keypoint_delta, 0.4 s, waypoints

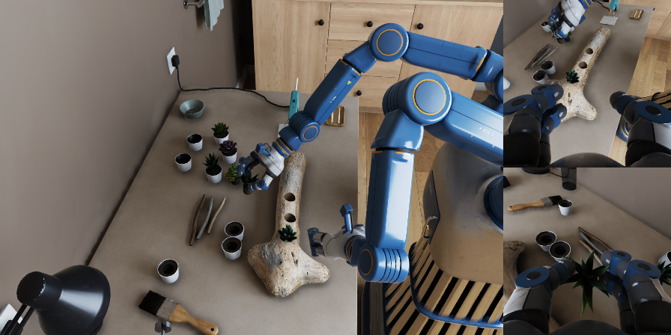R -46 877 863, -74 56 -37, -50 -9 86, 31, tips 0 -27 116, 16 26 118, -16 27 118. L 153 806 598, -27 60 75, 95 3 31, 56, tips 0 40 116, 16 -38 117, -15 -39 117. Camera 1027, -3 69 72, 100 5 0

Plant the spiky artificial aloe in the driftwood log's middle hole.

R557490469516500487522504454t500504498i500498499m501495498 L500500500504500501496500498t500501500i499500500m500500500
